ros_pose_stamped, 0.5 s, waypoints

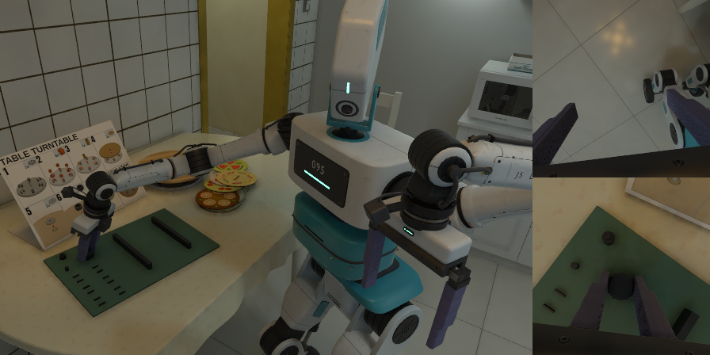R 641 -412 24, 23 -25 -94, -72 -69 0, 35. L 270 385 342, 0 0 -100, 0 -100 0, 128. Base. Camera 717 690 820, -47 -75 -47, -86 51 5
right_pose: {position: {x: 0.6408, y: -0.4123, z: 0.0245}, orientation: {x: 0.907, y: -0.385, z: 0.158, w: 0.069}}
right_gripper: {position: 0.0346}
left_pose: {position: {x: 0.2699, y: 0.3854, z: 0.3424}, orientation: {x: 1.000, y: 0.000, z: 0.000, w: 0.001}}
left_gripper: {position: 0.1280}
base: {forward: 0.0000, left: 0.0000, turn_left: 0.000}

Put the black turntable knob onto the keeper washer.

right_pose: {position: {x: 0.6338, y: -0.4192, z: 0.0685}, orientation: {x: 0.905, y: -0.389, z: 0.159, w: 0.070}}
right_gripper: {position: 0.0241}
base: {forward: -0.0001, left: 0.0000, turn_left: 0.000}
